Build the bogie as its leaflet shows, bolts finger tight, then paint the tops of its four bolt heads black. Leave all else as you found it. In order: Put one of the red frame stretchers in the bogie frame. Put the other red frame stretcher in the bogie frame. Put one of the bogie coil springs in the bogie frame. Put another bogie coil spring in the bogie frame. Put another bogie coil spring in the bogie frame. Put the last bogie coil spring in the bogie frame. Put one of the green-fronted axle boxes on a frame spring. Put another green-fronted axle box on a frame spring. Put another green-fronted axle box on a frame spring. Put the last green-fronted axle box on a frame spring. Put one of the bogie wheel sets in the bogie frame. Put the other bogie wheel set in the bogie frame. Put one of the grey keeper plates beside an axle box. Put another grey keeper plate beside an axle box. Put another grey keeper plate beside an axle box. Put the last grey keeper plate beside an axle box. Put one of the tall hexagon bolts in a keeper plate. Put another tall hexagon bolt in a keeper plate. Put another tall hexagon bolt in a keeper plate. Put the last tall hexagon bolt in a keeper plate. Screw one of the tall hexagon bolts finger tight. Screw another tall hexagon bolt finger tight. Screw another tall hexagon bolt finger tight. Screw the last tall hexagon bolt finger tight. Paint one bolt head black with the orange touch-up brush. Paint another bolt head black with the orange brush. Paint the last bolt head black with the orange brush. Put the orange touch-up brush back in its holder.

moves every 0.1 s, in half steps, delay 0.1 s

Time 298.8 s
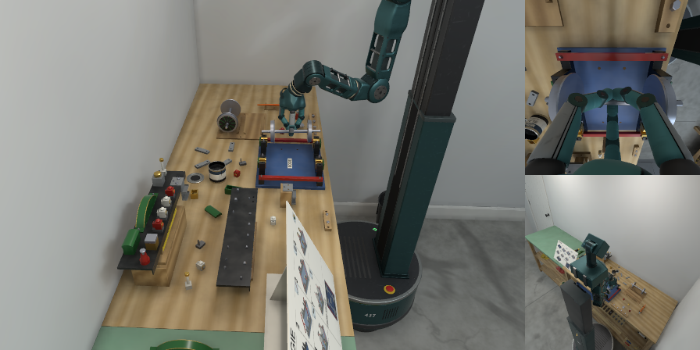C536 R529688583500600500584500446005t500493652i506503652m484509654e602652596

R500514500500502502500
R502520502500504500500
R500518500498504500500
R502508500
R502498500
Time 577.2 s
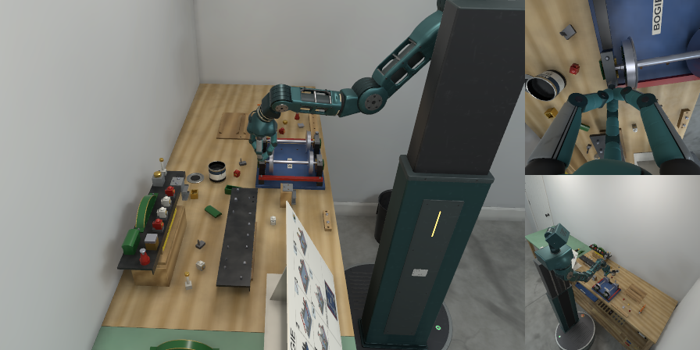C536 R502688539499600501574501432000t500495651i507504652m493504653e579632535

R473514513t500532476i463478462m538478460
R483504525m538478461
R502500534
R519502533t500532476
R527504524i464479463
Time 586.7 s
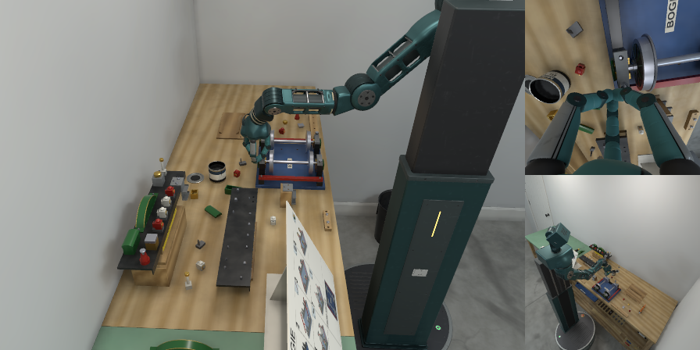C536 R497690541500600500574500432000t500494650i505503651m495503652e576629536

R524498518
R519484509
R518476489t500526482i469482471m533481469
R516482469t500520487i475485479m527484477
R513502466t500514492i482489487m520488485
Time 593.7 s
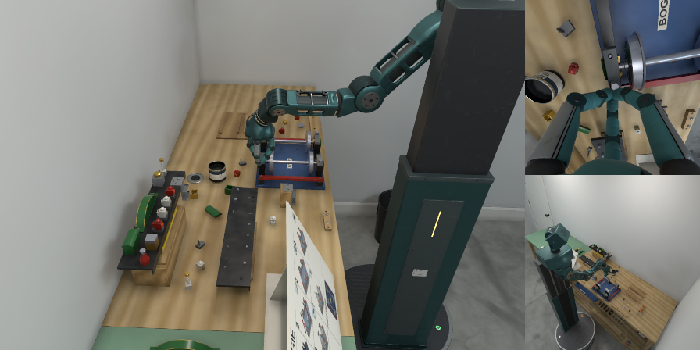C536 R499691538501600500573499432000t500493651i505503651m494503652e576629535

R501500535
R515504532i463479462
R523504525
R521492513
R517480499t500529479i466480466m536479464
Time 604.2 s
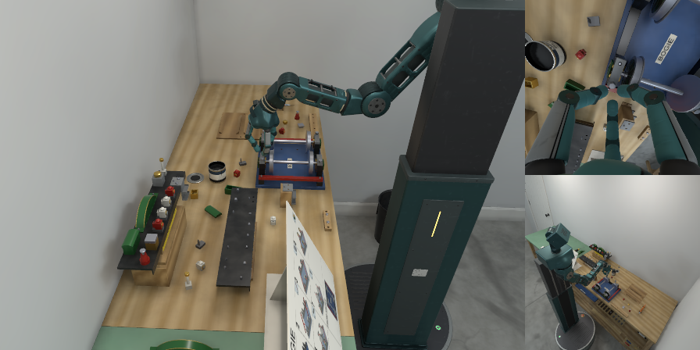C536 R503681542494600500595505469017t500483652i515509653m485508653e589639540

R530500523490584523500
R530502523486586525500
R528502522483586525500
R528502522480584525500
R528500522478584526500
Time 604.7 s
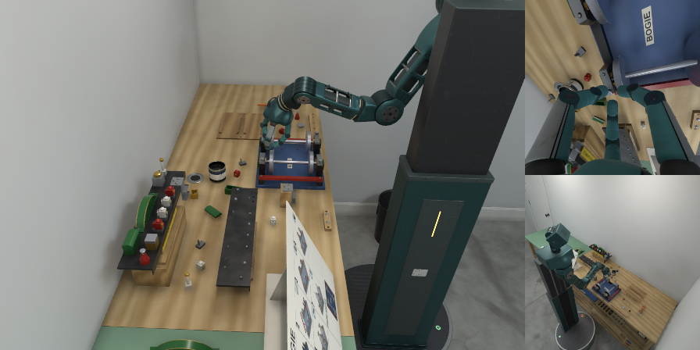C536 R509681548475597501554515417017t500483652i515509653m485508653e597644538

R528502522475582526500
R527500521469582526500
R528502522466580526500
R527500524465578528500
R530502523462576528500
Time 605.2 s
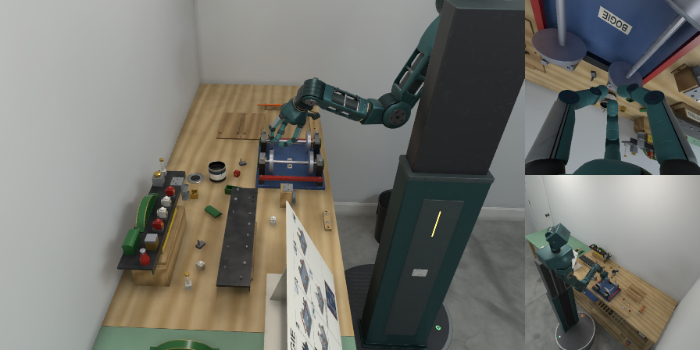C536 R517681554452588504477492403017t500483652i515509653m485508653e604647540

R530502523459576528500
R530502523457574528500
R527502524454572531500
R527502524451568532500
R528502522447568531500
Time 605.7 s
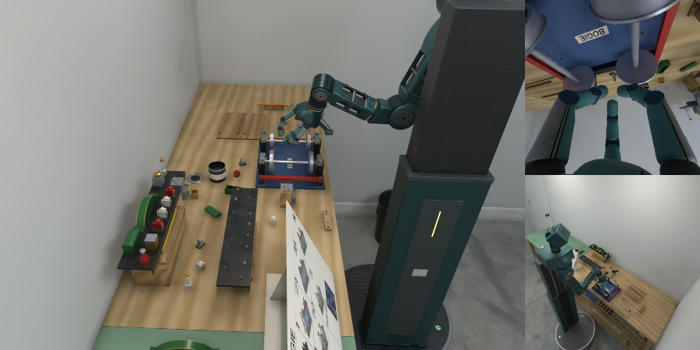C536 R523681559437577510435454440017t500483652i515509653m485508653e611649542

R528500522447566528500
R529500525445566524500
R529500525440566520500
R527500524439566516500
R527500524438564510500
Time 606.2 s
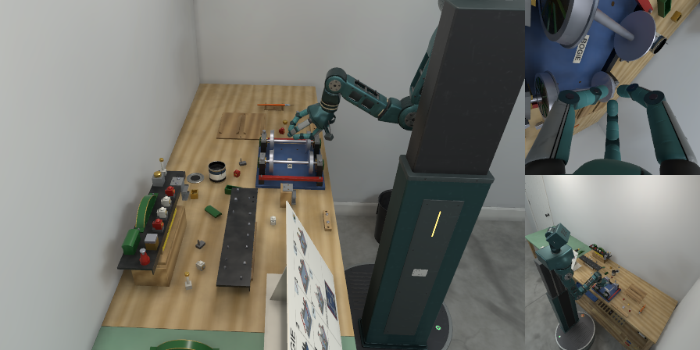C536 R531681566428567517436426520017t500483652i515509653m485508653e622652545

R524500524439564506500
R526498525439566500500
R526498522440568496500
R524498524441568494500
R523498523445570490500
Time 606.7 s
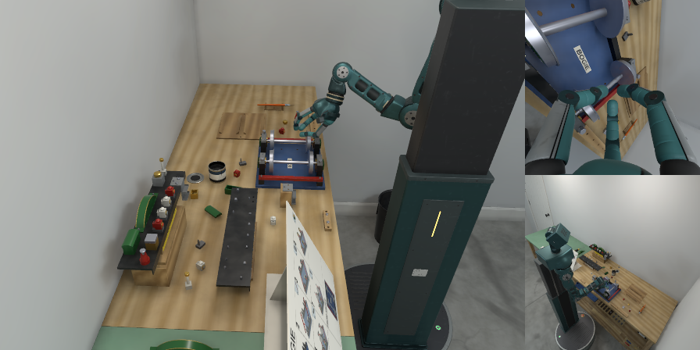C536 R538681572438576520469453583017t500483652i515509653m485508653e624652548

R523498523448572484500
R523498523450574481500
R523500523453576480500
R523500523456576480500
R523500523459578480500
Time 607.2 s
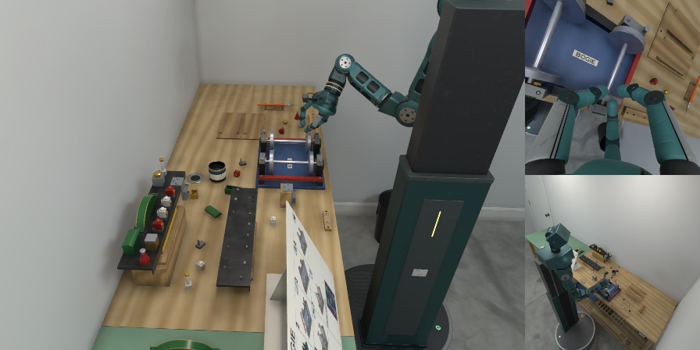C536 R544681577459590517521491597017t500483652i515509653m485508653e622651550

R523500523466580478500
R521500521470582477500
R521498521473584476500
R521500521476580476500
R517508517483564477500
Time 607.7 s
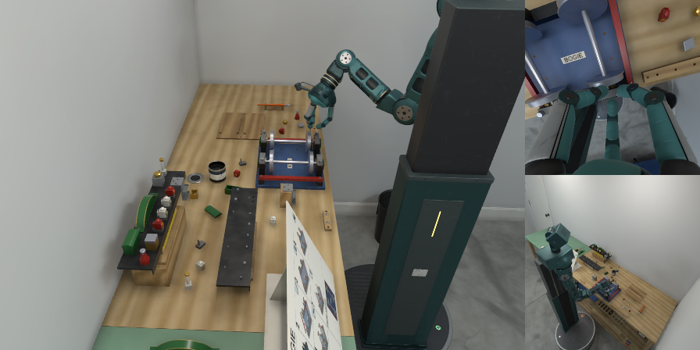C536 R550681583486599507580507560017t500483652i515509653m485508653e621651553

R512514511489542482500
R506510505495522490500
hold
R501500498
hold
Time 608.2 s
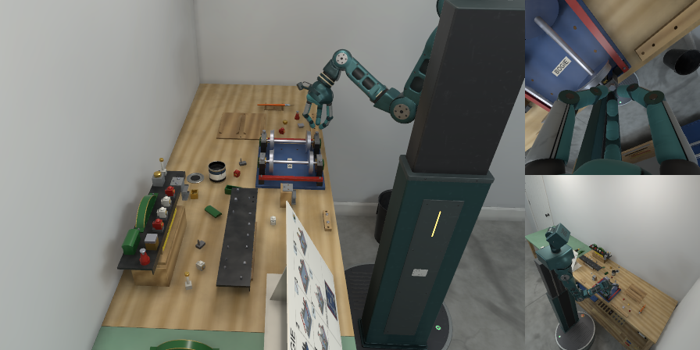C536 R553683585500600500596500529017t500483652i515509653m485508653e619650554

hold
hold
R504516511t500505500i495497500m504497500
R507528519
R507524517498500499500t500505500i495497500m505497500
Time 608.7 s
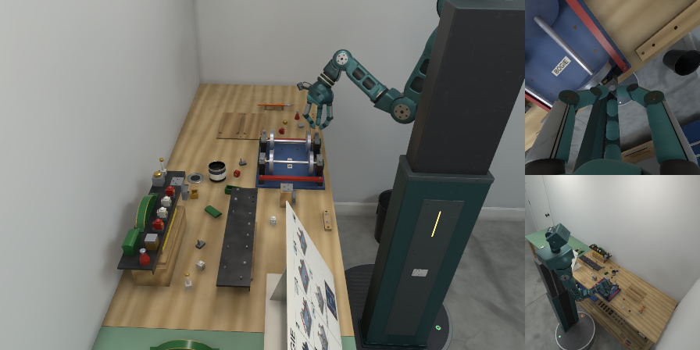C536 R553684586500600500596500529015t500484652i514508653m486508653e619650554

R502512507t500505500i495497500m505497500
R500516500t500505500i495497500m505497500
R501526498t500505500i495497500m505497500
R510522501t500501500i497498499m502499499
R518514500t500514492i481489487m518489488
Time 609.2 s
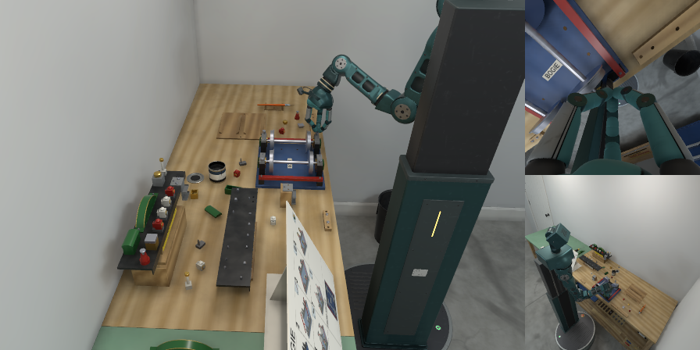C536 R554689588500600500596500529001t500492653i507504654m492505653e620650554

R524508491t500526482i467481471m532482472
R520502483501498498500t500533474i461477458m539478459
R514500475t500532475m538478460
R501500472t500531476i462478459
R487500475i462478460m537478461
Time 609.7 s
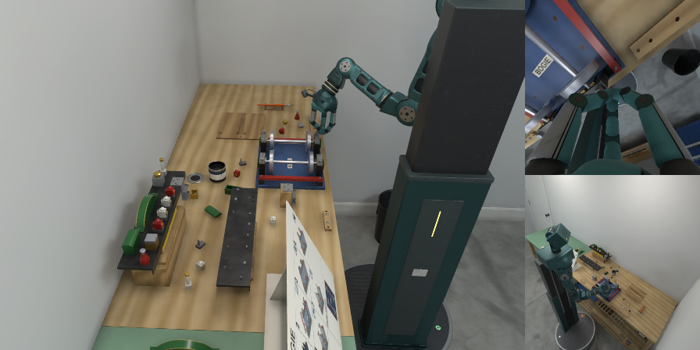C536 R558691587501600500595499530000t500494651i505503652m495503652e624651551

R478498483
R480486493t500528479i464479464m535480465
R486474504t500523484i470483473m529483474
R489476522t500524483i469482471m531482472
R487490536t500531476i462478460m537479461
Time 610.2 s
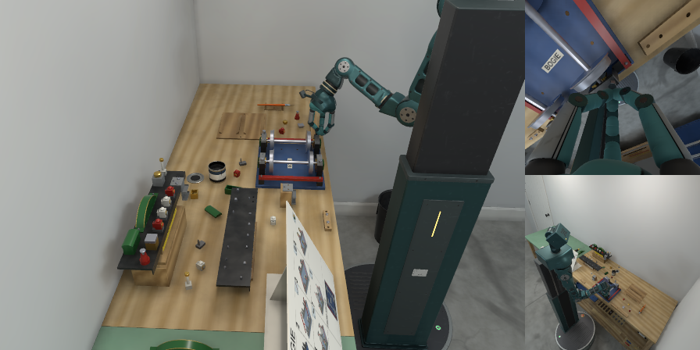C536 R556688583501600500595499530000t500494651i505503652m495503652e622651551

R491512529
R498528511m537478461
R510524504
R519522503
R525522498
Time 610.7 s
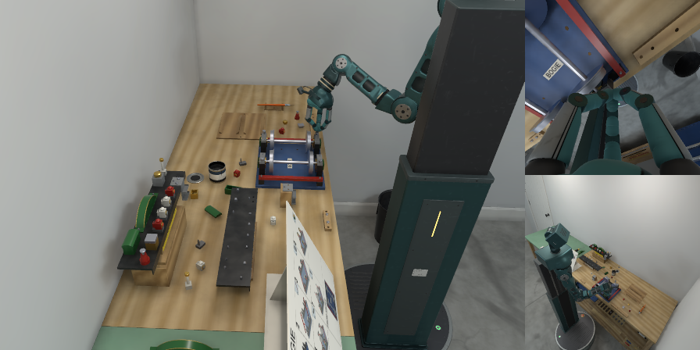C536 R555688588499600500595501530000t500495651i505503652m495503652e620650553

R528522490
R521522482t500531477
R503508476500500500500
R487500475
R479498479
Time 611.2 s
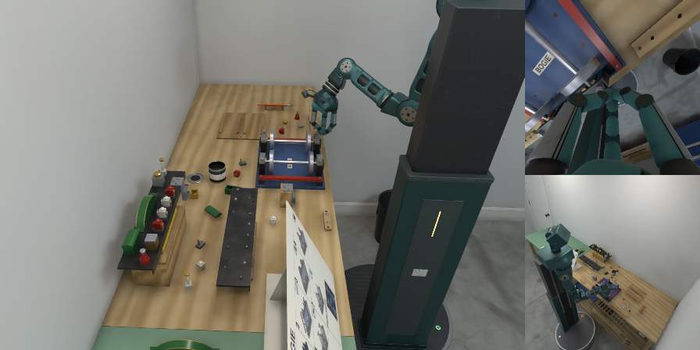C536 R559691585500600500595500530000t500495651i505503652m495503652e624651550

R479486490
R485474502t500526482i467481468m532481470
R487476524t500520486i473484476m526485478
R488492538t500529478i464479462m535480464
R492512530t500531476i462478460m537479461
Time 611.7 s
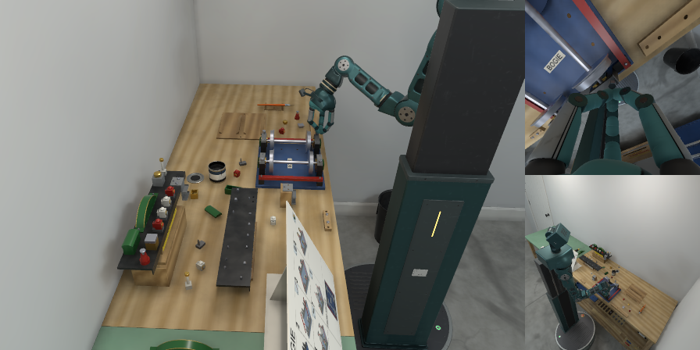C536 R555687584500600500595500530000t500494651i505503652m495503652e622651552

R498526511
R510522501
R518522500
R525522495
R526522488
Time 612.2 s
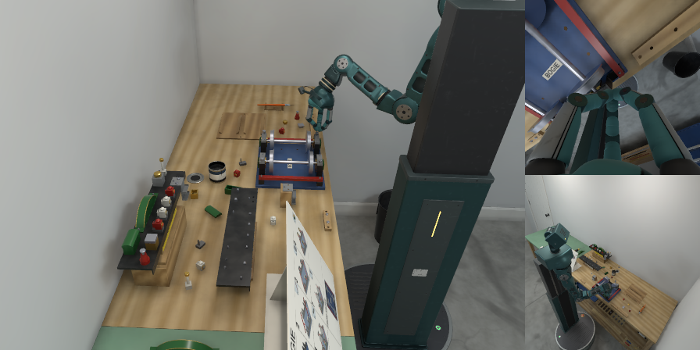C536 R555688588498600500595501530000t500495651i505503652m495503652e621650553

R513512479t500530477
R500502473
R487500473
R479498479
R481486491t500528479i464479463m535480465
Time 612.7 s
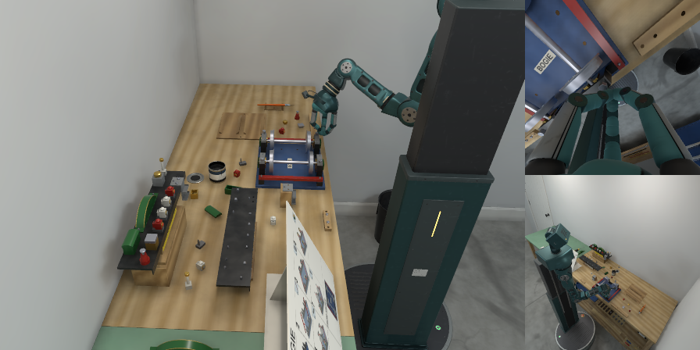C536 R558691583500600500595500530000t500495651i505503652m495503652e624651550

R486474504t500522485i470483473m529483474
R487476524t500524483i469482471m530482472
R487492536t500530477i463478460m537479462
R489510530
R498526511
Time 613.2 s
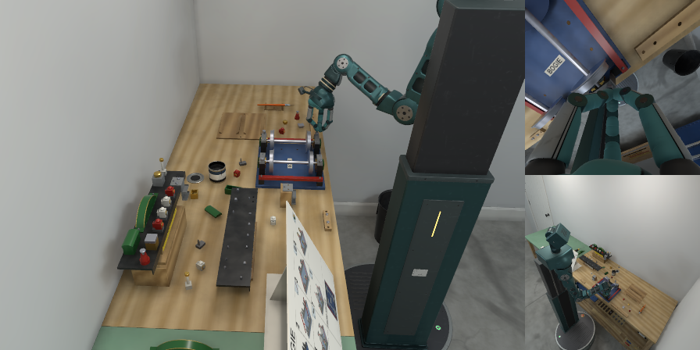C536 R554687586500600500595500530000t500494651i505503652m495503652e620651553

R509522502t500531477i462478460
R520522501
R527522497
R528522490
R514514481
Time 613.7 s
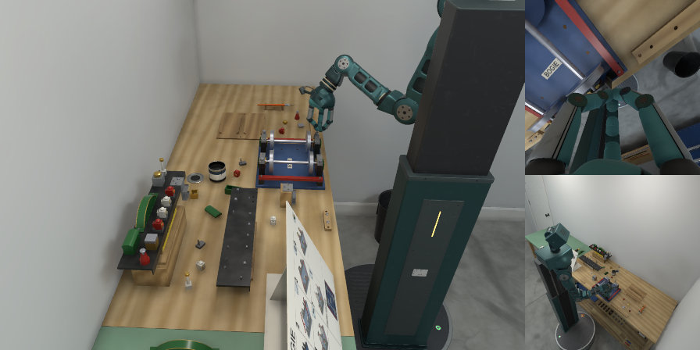C536 R556689588500600500595500530000t500495651i505503652m495503652e622651553

R500502473
R487500473
R479498479
R481486491
R486474504t500526482i467481468m532481470
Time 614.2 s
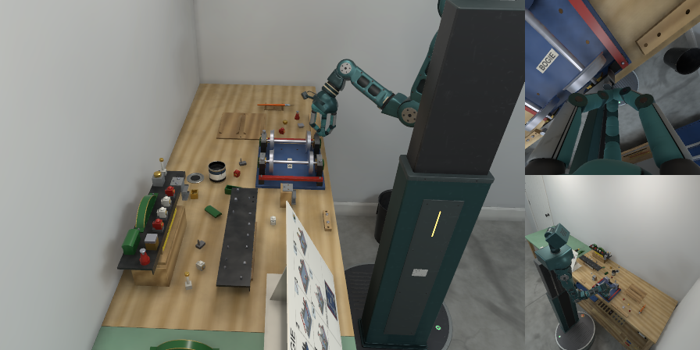C536 R557691583500600500595500530000t500495651i505503652m495503652e624651550

R487478524t500527480i466480466m533481468
R488492538t500531476i462478459m537478461
R492512527
R499526510i462478460
R509522502
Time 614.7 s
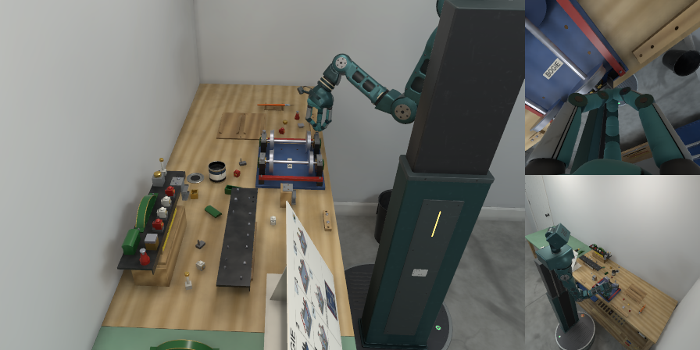C536 R554688588500600500595500530000t500494651i505503652m495503651e620650554

R519522503t500531477m537479462
R527522497
R528522490
R517516480
R500504476
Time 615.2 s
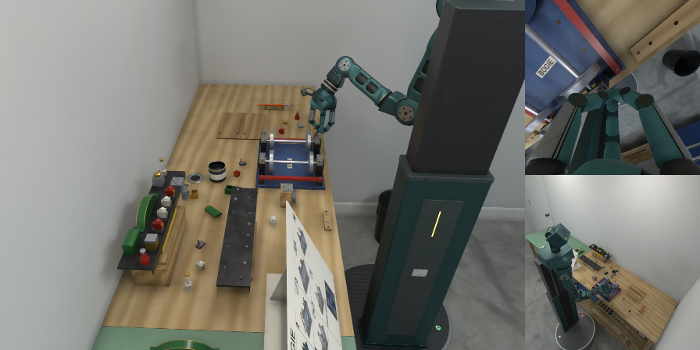C536 R558691587500600500595500530000t500495651i505503652m495503652e623651552

R487500473
R479498479
R479486490
R486474504t500526482i467481468m532481470
R487476524t500520487i473484477m526485478
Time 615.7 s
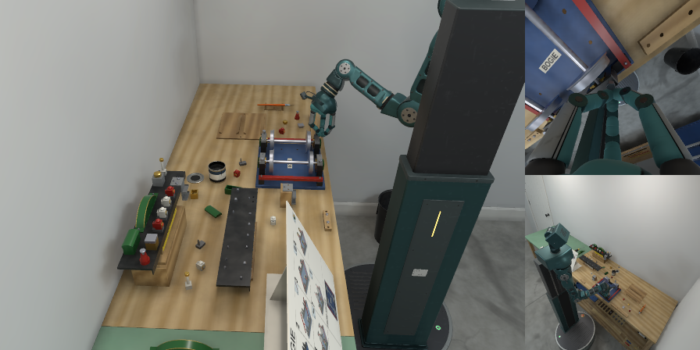C536 R556689582501600500595499530000t500494651i505503652m495503652e623651551

R488488538t500529478i464479462m535480464
R491496529t500531476i462478459m537479461
R496500510
Ri462478460
hold
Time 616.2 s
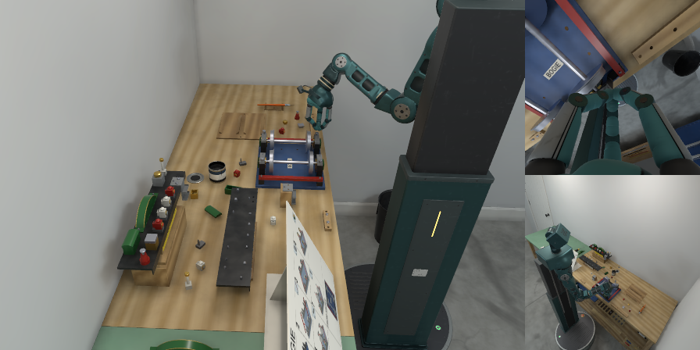C536 R554687588500600500595500530000t500494651i505503652m495503652e619650554

R501502498
R500516500
R502528501t500526481i467481468m532481469
R509522502t500520486i473485477m526485478
R520522501t500529478i464479462m535480464
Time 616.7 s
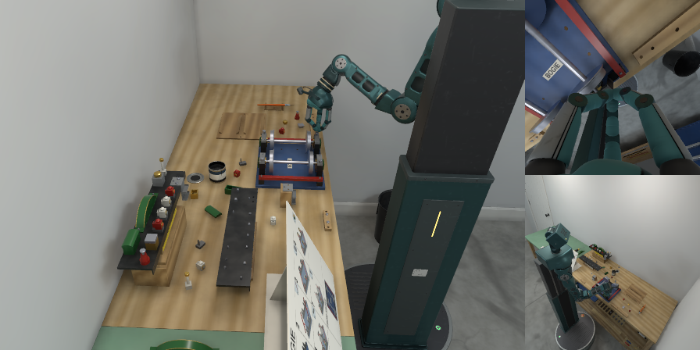C536 R554688588500600500595500530000t500495651i505503652m495503651e620650554

R527522497t500530477i463478460m536479462
R528520490m537479462
R513514482
R500502476t500531478i462478460
R487500475
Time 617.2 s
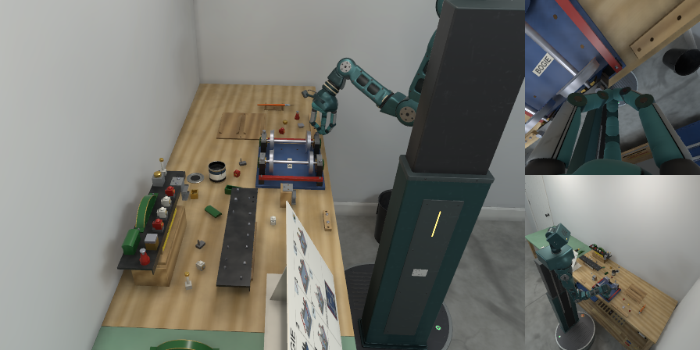C536 R558691587500600500595500530000t500495650i505503652m495503651e624651551

R479498482
R480486493t500528479i464479464m535480466
R486474504t500522484i470483472m529483474
R487476524t500524483i469482471m530483473
R488492538t500530477i463478460m537479462
